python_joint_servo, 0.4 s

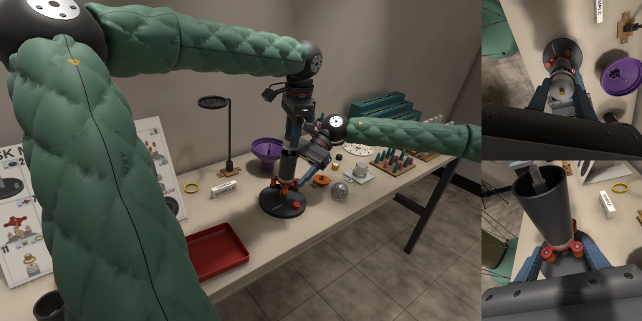R joints 93 52 -96 105 -38 60 108, 714 -111 92, -26 78 -57, 95 32 0, 66. L joints 124 18 -109 98 121 -79 152, 706 -87 228, -1 0 -100, 99 -17 -1, 39. Torso joints 463. Camera 104 273 587, 80 -28 -54, -31 -95 4
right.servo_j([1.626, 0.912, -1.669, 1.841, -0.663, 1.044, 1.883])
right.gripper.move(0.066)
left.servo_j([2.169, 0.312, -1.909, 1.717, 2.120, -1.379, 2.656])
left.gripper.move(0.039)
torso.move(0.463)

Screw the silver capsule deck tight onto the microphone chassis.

right.servo_j([1.625, 0.912, -1.669, 1.842, -0.662, 1.044, 1.882])
right.gripper.move(0.056)
left.servo_j([2.165, 0.313, -1.911, 1.721, 2.115, -1.374, 2.659])
left.gripper.move(0.030)
